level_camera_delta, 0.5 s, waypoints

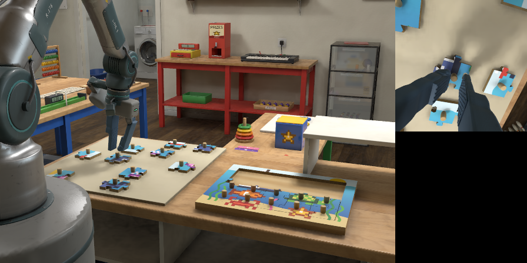R -246 411 1306, -14 99 5, -91 -15 39, 19. Base. Camera 461, 0 27 96, 100 0 0

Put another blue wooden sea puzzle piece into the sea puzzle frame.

R502504499 B500500500
